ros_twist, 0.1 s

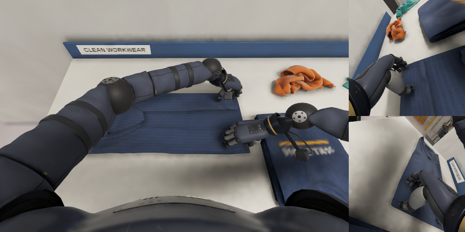R 316 -233 819, 0 4 -100, 0 100 4, 55, tips 15 11 124, 21 82 125, 4 82 126, -12 83 122, -27 84 110. L 533 -232 819, 2 -6 -100, -32 95 -6, 55, tips 14 -12 124, 21 -82 126, 4 -81 125, -12 -82 122, -28 -85 110. Base. Head 0 60. Camera 116 0 1387, 50 0 -87, 0 -100 0

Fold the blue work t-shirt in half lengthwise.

right_twist: {linear: {x: 0.000, y: 0.000, z: 0.000}, angular: {x: 0.00, y: 0.00, z: 0.00}}
right_gripper: {position: 0.052}
right_thumb: {thumb_x: 0.000, thumb_y: 0.020, thumb_z: 0.000}
right_index: {index_x: 0.000, index_y: -0.016, index_z: 0.000}
right_middle: {middle_x: 0.000, middle_y: -0.020, middle_z: 0.000}
right_ring: {ring_x: 0.000, ring_y: -0.022, ring_z: 0.000}
right_little: {little_x: 0.000, little_y: -0.010, little_z: 0.000}
left_twist: {linear: {x: 0.000, y: 0.000, z: 0.000}, angular: {x: 0.00, y: 0.00, z: 0.00}}
left_gripper: {position: 0.053}
left_thumb: {thumb_x: 0.006, thumb_y: -0.017, thumb_z: 0.009}
left_index: {index_x: 0.000, index_y: 0.026, index_z: 0.000}
left_middle: {middle_x: 0.000, middle_y: 0.022, middle_z: -0.002}
left_ring: {ring_x: 0.000, ring_y: 0.022, ring_z: 0.000}
left_little: {little_x: 0.000, little_y: 0.020, little_z: 0.000}
cmd_vel: {linear: {x: 0.000, y: 0.000}, angular: {z: 0.00}}
head: {pan: 0.00, tilt: 0.00}
